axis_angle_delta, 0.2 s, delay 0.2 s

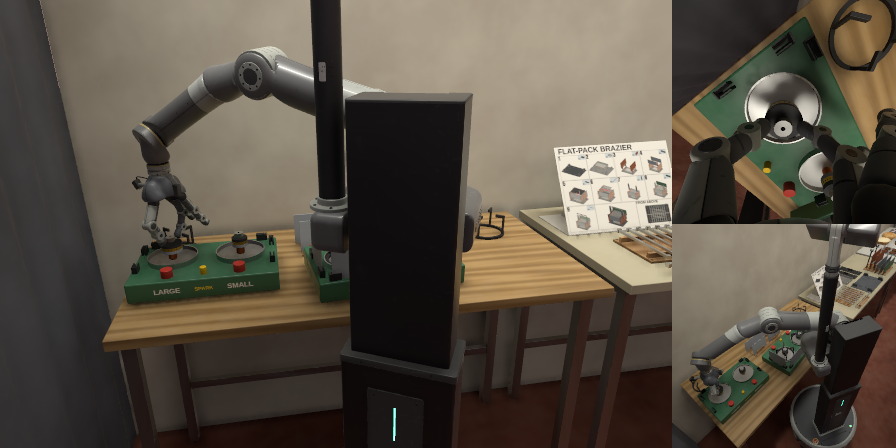R 118 726 140, 0 0 -100, 99 -13 0, 35, tips 0 -30 176, 30 120 161, 0 28 178, -30 113 167. Base. Camera -921 -193 656, 87 35 -36, 36 -93 -3

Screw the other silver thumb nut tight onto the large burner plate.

position: -0.1 0.1 0.0; rotation: 0.00 0.01 1.00 48.1; gripper: 3.6; thumb: 0.0 -0.1 0.0; index: 0.0 0.4 -0.3; middle: 0.0 0.0 0.0; ring: 0.0 0.7 -0.6
base: 0.0 0.0 0.0
